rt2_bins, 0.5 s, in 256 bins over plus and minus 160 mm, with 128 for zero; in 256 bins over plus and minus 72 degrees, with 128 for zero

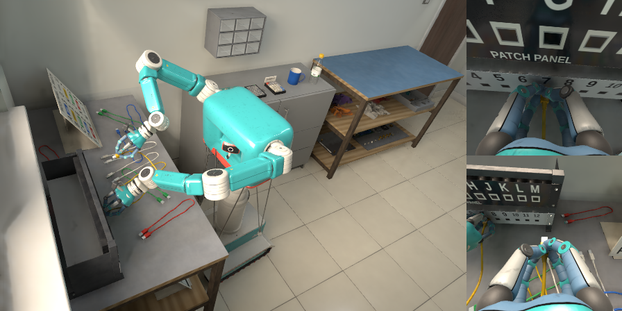R 569 -153 180, 80 -11 -59, -49 -69 -54, 1, tips 0 1 120, 7 0 123, 0 16 122, -15 0 121. L 709 26 82, 86 -8 -50, 31 -69 65, 4, tips 0 2 119, 7 0 122, 0 -14 122, -16 0 122. Base. Camera 922 905 1164, -52 -55 -66, -80 58 14

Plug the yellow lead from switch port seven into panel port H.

0 128 128 128 128 128 128 255 128 128 128 128 128 128 128 128 128 128 128 128 126 128 129 128 128 128 186 128 142 132 145 128 134 128 115 133 115 128 134 128 128 128
